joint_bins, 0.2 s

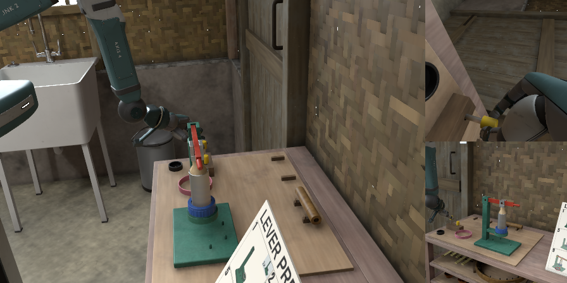R joints -37 59 114 -52 -64, 535 328 82, 76 -10 -64, 13 99 0, 5, tips 16 32 124, 16 60 125, 7 44 65. Torso joints 750. Base. Camera 761 -727 584, -16 89 -42, 99 15 -7

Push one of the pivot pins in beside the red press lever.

129 117 135 134 134 0 128 128 128 128 128 128 128 128 127 128 128 128 128
